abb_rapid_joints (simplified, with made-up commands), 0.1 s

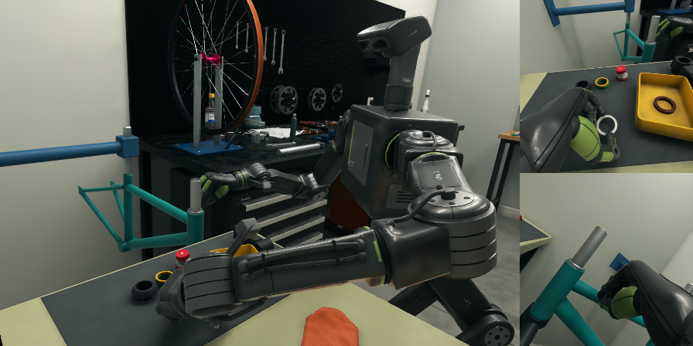R joints 14 31 -28 117 -164 29 -160, 526 -91 17, 62 35 -70, 61 33 72, 0, tips 14 41 124, 21 51 126, 4 50 125, -12 51 122, -28 53 109. L joints 84 72 -100 74 143 -63 -42, 462 371 10, -28 -45 -85, -82 57 -3, 19, tips 17 -22 107, 17 -69 109, 6 -44 63, -10 -41 57, -21 -41 51. Torso joints 348. Base. Camera 414 896 414, -6 -96 -28, -100 4 6
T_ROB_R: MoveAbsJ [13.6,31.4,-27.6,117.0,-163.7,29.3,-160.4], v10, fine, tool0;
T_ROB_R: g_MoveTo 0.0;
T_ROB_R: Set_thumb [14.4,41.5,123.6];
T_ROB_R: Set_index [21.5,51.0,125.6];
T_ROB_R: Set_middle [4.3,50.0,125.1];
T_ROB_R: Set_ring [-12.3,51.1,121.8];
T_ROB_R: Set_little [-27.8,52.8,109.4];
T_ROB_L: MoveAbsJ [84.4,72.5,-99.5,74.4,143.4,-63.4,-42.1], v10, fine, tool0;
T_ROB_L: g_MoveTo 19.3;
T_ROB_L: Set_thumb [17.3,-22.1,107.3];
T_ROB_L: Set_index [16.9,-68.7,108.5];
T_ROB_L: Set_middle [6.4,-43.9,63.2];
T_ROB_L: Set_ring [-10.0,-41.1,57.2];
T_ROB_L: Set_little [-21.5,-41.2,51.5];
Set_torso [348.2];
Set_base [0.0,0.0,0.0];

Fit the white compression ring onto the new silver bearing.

T_ROB_R: MoveAbsJ [13.5,31.4,-27.5,117.0,-163.7,29.2,-160.4], v10, fine, tool0;
T_ROB_R: Set_thumb [14.6,43.6,123.0];
T_ROB_R: Set_index [20.7,48.1,124.6];
T_ROB_R: Set_middle [4.4,49.4,124.7];
T_ROB_R: Set_ring [-12.3,51.2,121.8];
T_ROB_R: Set_little [-27.6,53.5,109.4];
T_ROB_L: MoveAbsJ [88.3,73.8,-97.7,76.5,140.6,-66.4,-36.8], v200, fine, tool0;
T_ROB_L: g_MoveTo 4.4;
T_ROB_L: Set_thumb [16.4,-25.1,105.3];
T_ROB_L: Set_index [17.9,-63.7,106.5];
T_ROB_L: Set_middle [6.4,-44.7,62.8];
T_ROB_L: Set_ring [-10.0,-43.1,56.2];
T_ROB_L: Set_little [-21.4,-42.1,50.7];
Set_base [-0.2,-0.1,0.0];
